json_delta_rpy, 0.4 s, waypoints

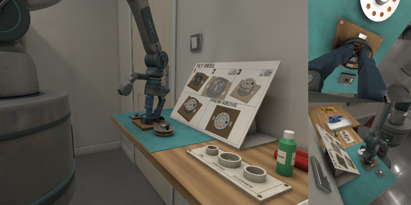R 521 33 29, -14 3 -99, -97 21 14, 17. Base. Camera -20 -566 248, 68 71 -18, 73 -69 0

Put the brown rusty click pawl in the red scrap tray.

{"arm": {"position": {"x": 0.9, "y": -1.1, "z": -0.3}, "grip": 0.13}}
